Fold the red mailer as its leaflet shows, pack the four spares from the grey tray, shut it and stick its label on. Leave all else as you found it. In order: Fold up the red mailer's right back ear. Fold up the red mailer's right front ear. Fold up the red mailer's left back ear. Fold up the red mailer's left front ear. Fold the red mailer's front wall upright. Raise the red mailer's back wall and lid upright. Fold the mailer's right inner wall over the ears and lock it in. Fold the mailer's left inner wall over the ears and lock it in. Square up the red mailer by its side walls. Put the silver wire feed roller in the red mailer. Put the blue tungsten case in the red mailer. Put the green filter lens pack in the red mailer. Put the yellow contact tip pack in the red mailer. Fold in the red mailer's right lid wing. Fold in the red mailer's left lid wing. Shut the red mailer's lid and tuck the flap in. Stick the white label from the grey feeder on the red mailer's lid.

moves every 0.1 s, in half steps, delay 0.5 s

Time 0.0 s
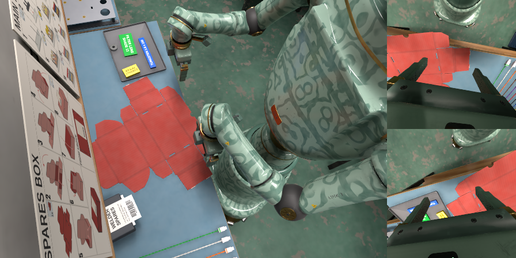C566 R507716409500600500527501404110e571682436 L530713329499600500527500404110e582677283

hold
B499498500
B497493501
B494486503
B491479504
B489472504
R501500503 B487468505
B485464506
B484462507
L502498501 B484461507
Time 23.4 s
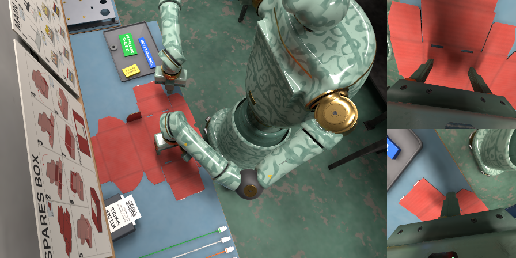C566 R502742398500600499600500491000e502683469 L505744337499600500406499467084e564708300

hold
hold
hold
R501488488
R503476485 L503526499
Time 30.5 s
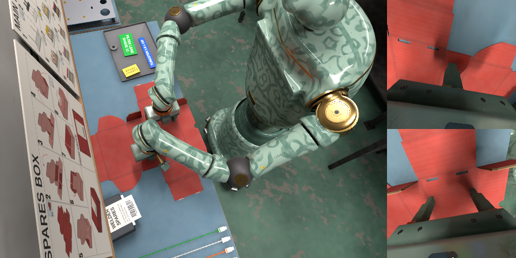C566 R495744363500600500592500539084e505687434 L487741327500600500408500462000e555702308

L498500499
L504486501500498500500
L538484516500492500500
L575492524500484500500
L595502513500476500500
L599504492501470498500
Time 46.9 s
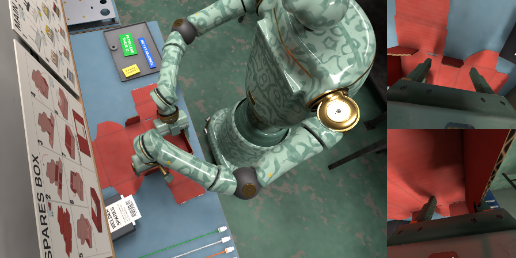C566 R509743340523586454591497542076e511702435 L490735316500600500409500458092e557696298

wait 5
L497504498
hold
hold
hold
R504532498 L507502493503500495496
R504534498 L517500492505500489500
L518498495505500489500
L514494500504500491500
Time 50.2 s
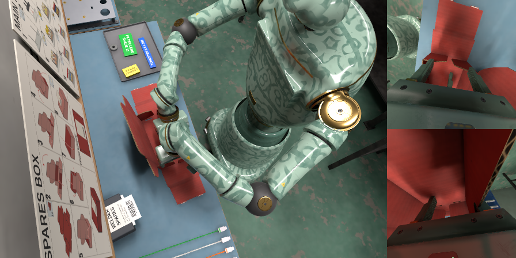C566 R509743340523586454591498542076e511703435 L509728323504600501410504458082e565692286

L500526500501500498500
hold
hold
R504506498508498491509
R502478501
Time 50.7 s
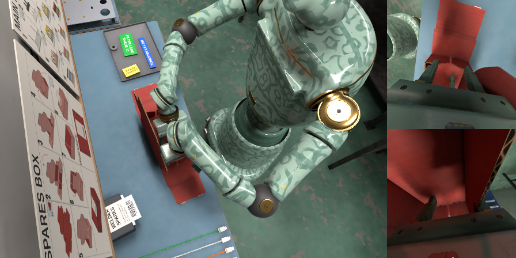C566 R509743340523586454591498542075e511702435 L510729324499600499409498458062e568695285

R492460519 L503526499
R483452539
R476456549
R475456551
R475452558501502498500 L503520499
R475452563503504499500 L503516499499500497504
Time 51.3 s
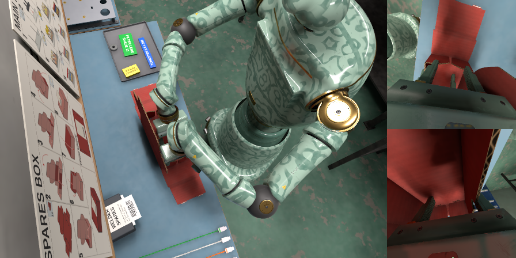C566 R509741341525587456591495542084e510701434 L510729324498600499409498458061e568695285

R474470557507516497500 L502514501
R477490545511528495500
R478502540515534496500 L503514502
R476504539514534497491
R478504540514534497500 L503516499
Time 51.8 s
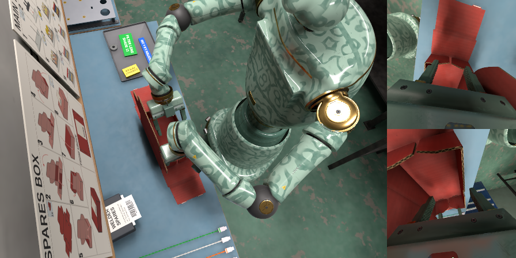C566 R504728353526586457591493541084e505694446 L510729324498600499409498458062e568695285

R480502540514534497483 L503520499501500498500
R478502540514534497500 L502524501
R478504540514534497483 L502528501
R478506540514534497500
R476504539514534497483e500488522
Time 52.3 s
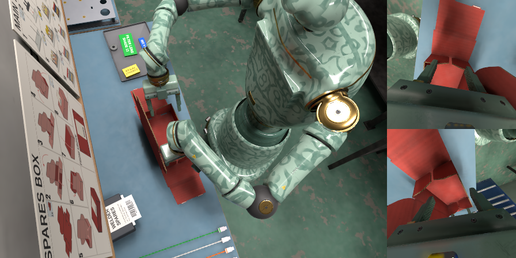C566 R497724366518590460598488517075e503688458 L510729324499600499409499458065e568694285

R475504541515536496500
R478504540513534495484
R476506539514534497500
R476510539514534497494
R475516536514534497500
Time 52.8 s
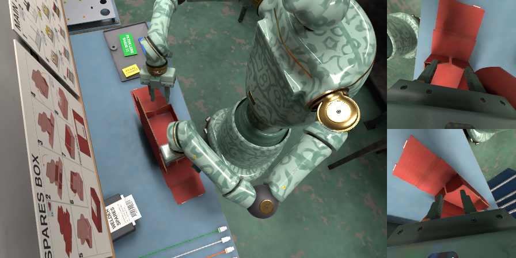C566 R492725378508594466598486484041e502683465 L510729324498600499409498458065e568695285

R475522534514534497500
R473524530514534497500
R474526528514534497500
R475528527514534497500
R476530525514534497500
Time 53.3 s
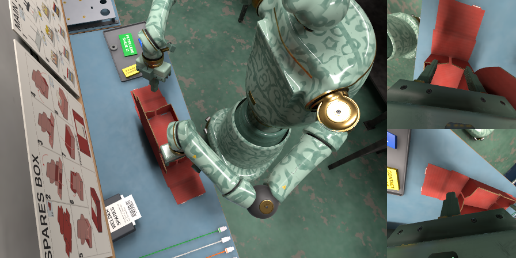C566 R486726389502597477586486451000e502679471 L510729324498600499409498458065e568695285

R476530525514534497500
R476530525514534497500
R477536523511526498500
R478542522506518499500
R484540513503510499500
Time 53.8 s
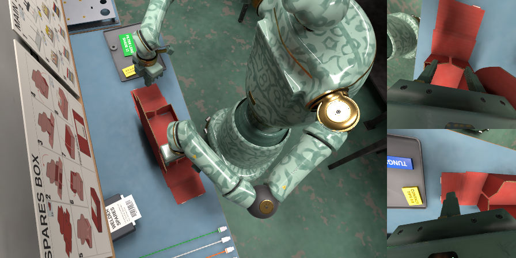C566 R480732397499599489566492425000e502678472 L510729324498600499409498458065e568695285

R493534503
R503520488
R507508478
R507504478
R505500486
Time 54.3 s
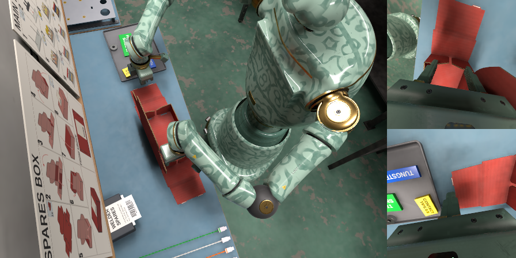C566 R474742404500600499543499410000e502679470 L510729324498600499409498458065e568695285

hold
R501498491
hold
hold
R503486488
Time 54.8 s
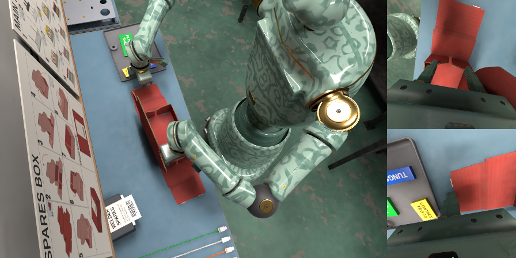C566 R474745403500600500542500409000e502681468 L510729324498600499409498458065e568695285

R503474485
R505468482497500498500
R507468478492500497500
R508470477487498494500
R510474475482498490500
R508488477475498488500
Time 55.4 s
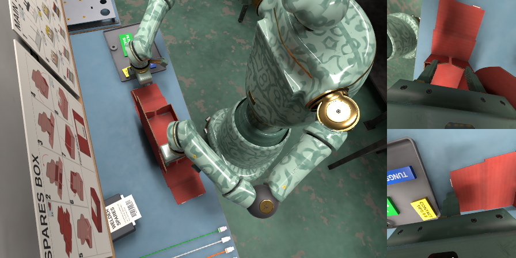C566 R474744403500600501542501409000e502680468 L510729324498600499409498458065e568695285

R507502478468500486500
R510512475465500484500
R514518468466500482500 L503528502
R514516468468500483500
R514508468470500487500
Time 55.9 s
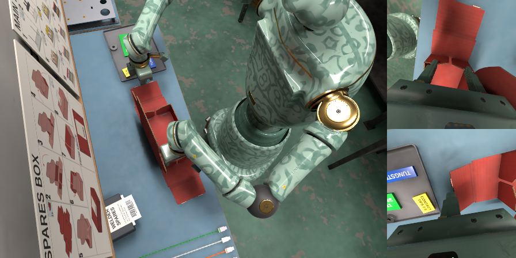C566 R475735400503600494542493410000e501677469 L510729324498600499409498458065e568695285

R510486471476502496500
R508466470485502504539
R507460461482504509500
R505464453474506514540
R507480450473506515520
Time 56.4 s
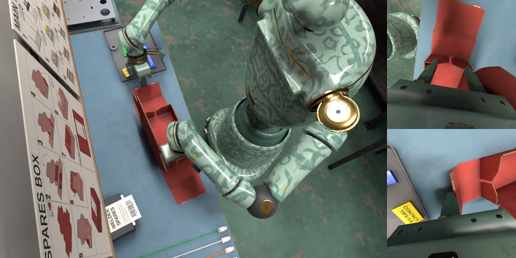C566 R478737394517593466539463416000e504685475 L510729324498600499409498458065e568695285

R511492445477506516510
R512498443486506517500
R514502444491508520493
R510502449499510526500
R509502455508512532495
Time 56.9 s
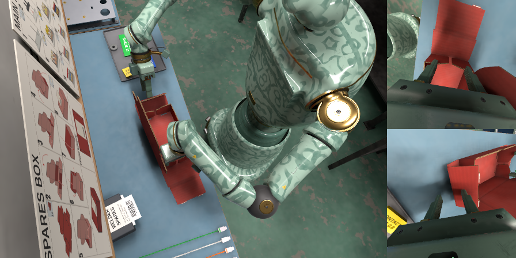C566 R480730385511584448539448424046e506687478 L510729324498600499409498458065e568695285

R504504462514512533500
R501510469516512533500
R499518480519512532500
R495522489520512531500
R493526496523512530500
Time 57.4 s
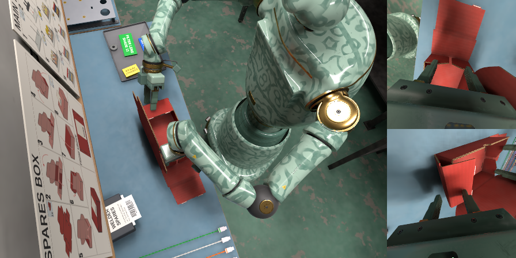C566 R484728371492578438544447428049e506692474 L510729324499600499409498458065e568695285

R492526497524512528491
R492526502524512528500
R491524506524512528488
R492522509525512527500
R489516509525512524495
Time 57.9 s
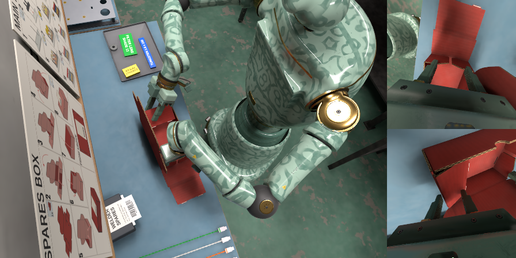C566 R484731364462579453548473416044e504692462 L510729324498600499409498458065e568695285

R484508513525512524500
R483510510523512520500
R486510507514510514500
R488510504
hold
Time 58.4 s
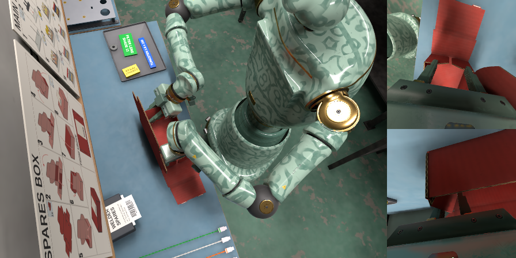C566 R483737366437574476541505409028e505695449 L510729324499600499410498457065e568695285

hold
R489510502
hold
hold
hold
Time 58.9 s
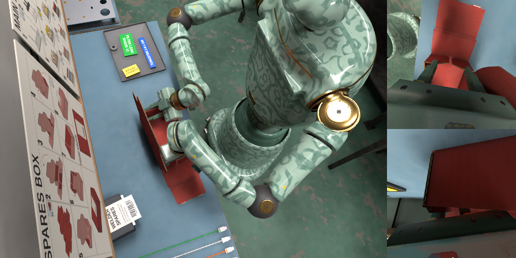C566 R481737368426567490533523408026e506696443 L510729324498600500410498457065e568695285

hold
hold
hold
hold
R489516502502502501496
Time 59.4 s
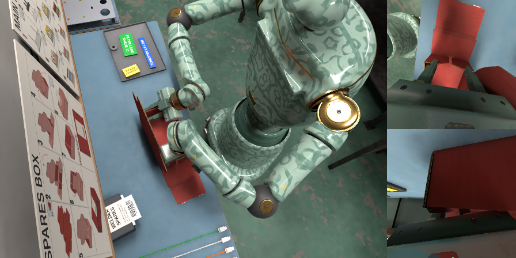C566 R481737368426567491533523408025e506696443 L510729324498600499410498457065e568695285

R489530502502502501509
R489536502502504501497
R492530502
R493528503
R493530503
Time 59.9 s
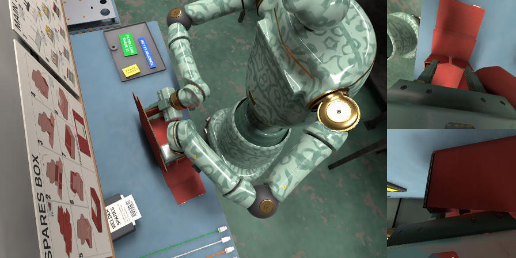C566 R481737368426567491533523408025e506696443 L510729324498600499410498457065e568695285

R494532501503502499509
R493534500
R493530500499500502509
hold
R493528500
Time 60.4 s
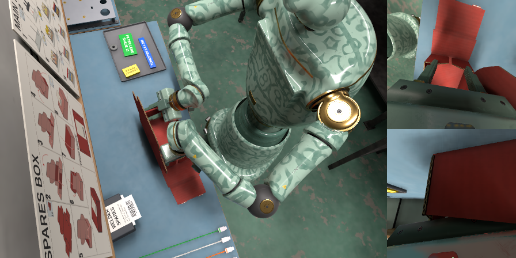C566 R480738368425566491532524408025e507697443 L510729324498600499410498457065e568695285

hold
R493528500498500503509
hold
hold
R493532500
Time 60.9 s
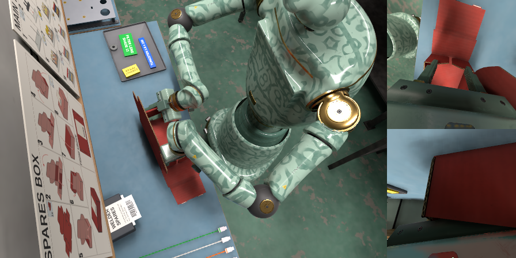C566 R481739368426567493532525409027e507697442 L510729324499600500410499457065e568695285

R493536500
hold
R491536499
hold
R491534499
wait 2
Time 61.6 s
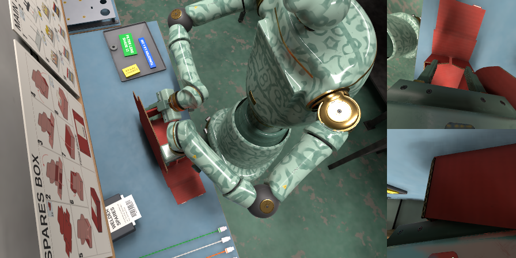C566 R481740368427568493532525409028e507697442 L510729324499600500410499457065e568695285

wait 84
L500524500
R493536500 L498520499
L498516499
L497512498
hold
hold
L497512498
hold
hold
hold
hold
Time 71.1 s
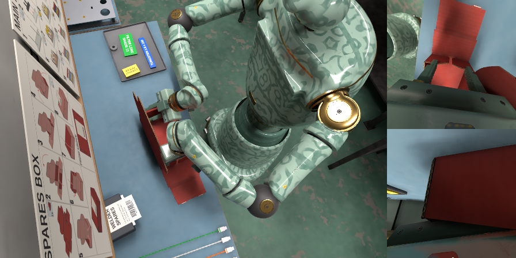C566 R481740368427568493532525409028e507697442 L510729324499600500410499457066e567694285

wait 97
L497504498
hold
hold
hold
hold
L497502498
hold
hold
L496506499
R493536500496502507509 L496506499500500500503
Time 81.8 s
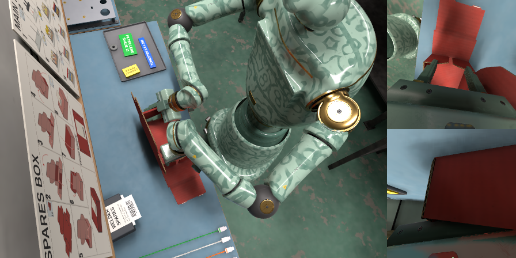C566 R481740368427569493533525409028e507697442 L510729324499600499409499458066e567694285

L496508499
L496514499501500498500
R492536502
R493538503
hold
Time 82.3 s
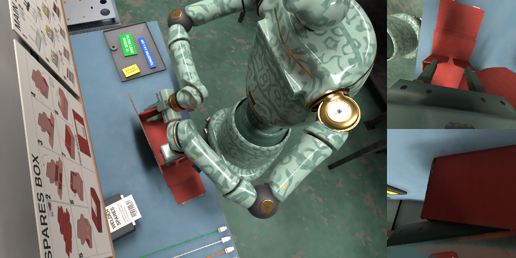C566 R481740368427568493533525409028e507697442 L510728324499600499409499458066e568694285

hold
R492538502
hold
hold
hold
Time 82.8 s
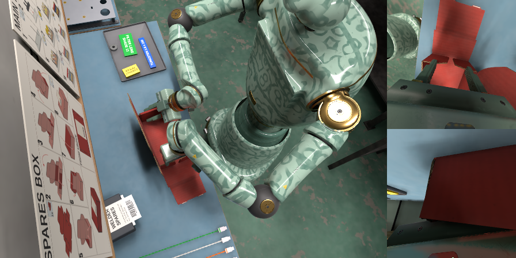C566 R481740368428569493533525409028e507697442 L510728324499600500409499458068e567694285

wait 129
R492526502 L496516499
R493514500 L496518499501500498495
R491500499 L497520498
R492492497497498508490 L497520498498500499494
R492494497
R494500498 L498518499501500498495
L498520499
hold
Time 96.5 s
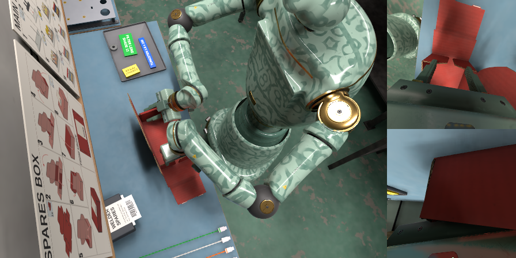C566 R481740368428569493532524408028e507698442 L510729324499600500409499458065e567694285

hold
R494506501502504504508
R493518503
R494530506
R494532506503504502508
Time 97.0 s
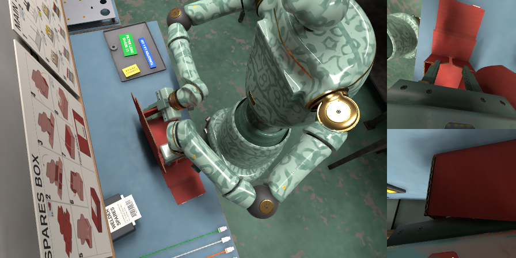C566 R480738368427567490533523409022e506697444 L510729324499600499409498458054e568694285

R494534506
R495534504502504501508
R495534504
hold
R493532503
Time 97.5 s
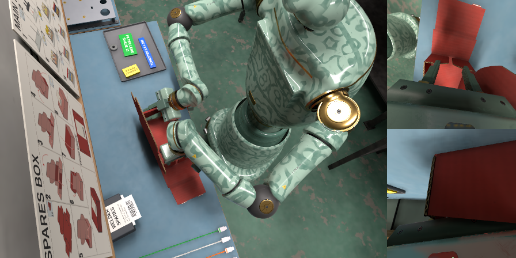C566 R480739368426567490533523409023e507697444 L510729324498600499409498458053e568694285

R493532503
hold
hold
R493518500501502506490 L511494488501492496500
R492506497499500502500 L522474478501484496500
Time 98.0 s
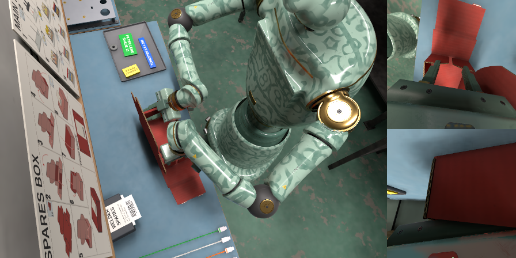C566 R480740368427568491533523408024e507698443 L510729324498600499409498458053e568694285

R493504496492496494500 L522470471500474500500
R497506498485494487490 L521484473500466500500
R504510501479490481491 L519494472500464500500
R506512502479490481500 L517500471500462500491
R506518502489494488497 L517502471500462500500e526496483
R504522501 L517504471500462500479e524498485
L517506471501464498500e526498483
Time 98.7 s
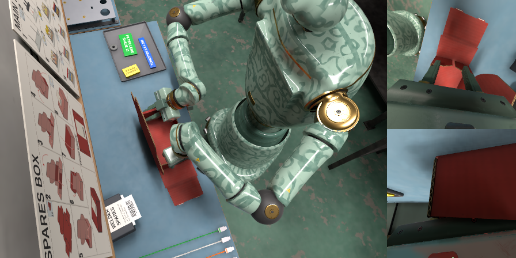C566 R480740367430570486536518408018e506698446 L513725320499600500415499448053e570690280

R503522502502500497497 L517506471501464498489
R502520501501498496506 L515508471500464500500
L512510472498462499488
L512514472498462499500
R502520501 L509516472500464500491
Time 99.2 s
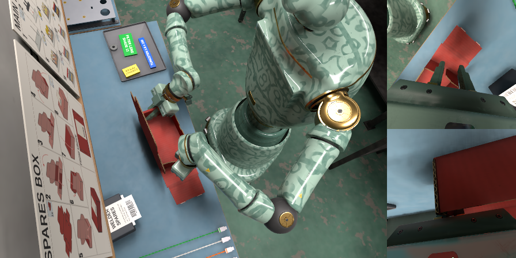C566 R481740367440574471543500410010e506697454 L518724312499600499438499422032e577687275

L508520474500464500500
L506520473500462500500
L505522475500462500500
L504524476500464500500
L506524477500464500500
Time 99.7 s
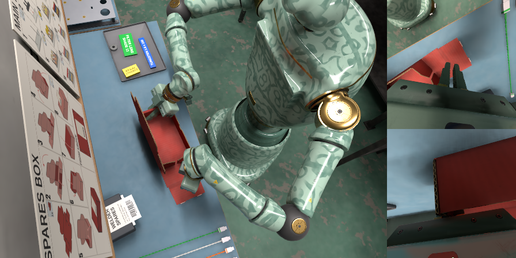C566 R481741367440575472543500410009e506697454 L522727305500600499469499405009e584685271

L505524475500462500500
L504524476500462500500
L505526479500464500500
L505530479500468500500
L502532479500472500500
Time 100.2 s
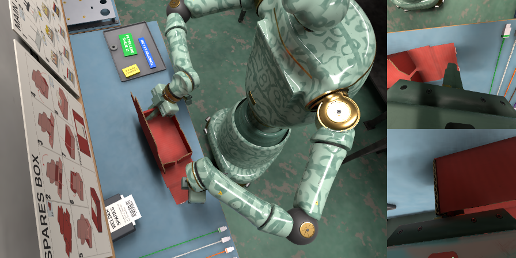C566 R481741367441575472543500410009e506697454 L524732298500600500503500400000e589686269

L502534487500484500500
L498530496
L493520510
L487508523
L487504523
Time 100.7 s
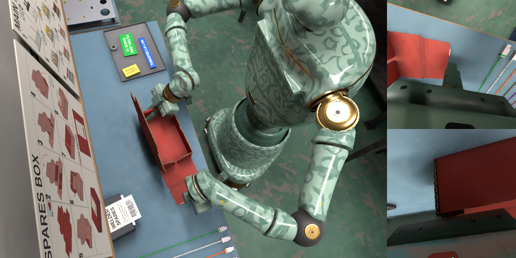C566 R481741367441575472543500410009e506697454 L526739292500600500536500407000e593687268

L490498515
L496498507
hold
hold
L492490509e495504504
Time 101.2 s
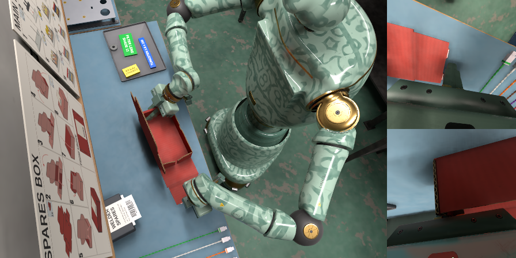C566 R481741367441575472543500410009e506697454 L525744291500600499543499410000e593689268

L489480509
L488476511
R503520499498498499500 L488476514
L490476515505500503500
L492476516509500504500
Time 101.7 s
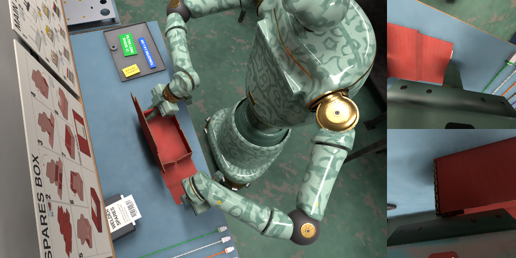C566 R481741367441575472543500410009e506697454 L524744292500600499543499410000e592689269

L490476518513500506500
L490478518516500508500
L490492518522500510500
L490504518528502512500
L490512522533500515500
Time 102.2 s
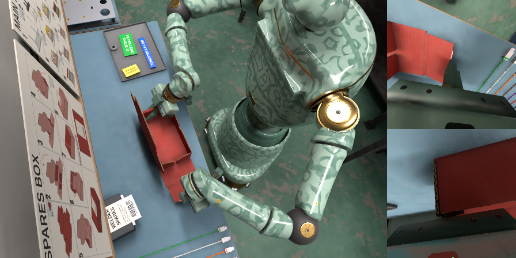C566 R481741367440575473542500409009e506697454 L523738293499600500543501410000e591688269

L486516532535500516500
L485514529532500517500
L485508529530500516500
L484488528517500514500
L480466525507498514539
